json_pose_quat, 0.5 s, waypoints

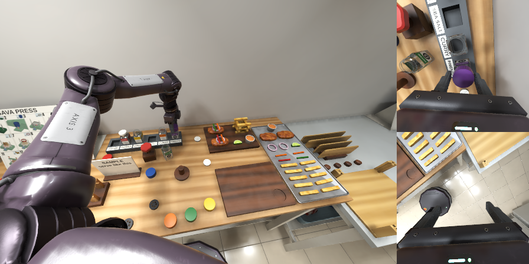R 362 -506 269, 0 0 -100, 0 -100 0, 110. L 609 352 105, 0 0 -100, 98 21 0, 54. Base. Head 20 44. Camera 133 27 620, 67 25 -70, 34 -94 0
{"right": {"position": [0.362, -0.506, 0.269], "rotation": [0.001, -1.000, 0.000, 0.001], "gripper": 0.110}, "left": {"position": [0.609, 0.352, 0.105], "rotation": [0.000, -0.627, -0.779, 0.000], "gripper": 0.054}, "base": [0.000, 0.000, 0.000], "head": [0.352, 0.775]}

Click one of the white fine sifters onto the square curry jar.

{"right": {"position": [0.362, -0.507, 0.269]}, "left": {"position": [0.589, 0.306, 0.156], "rotation": [0.003, -0.498, -0.867, -0.002]}}
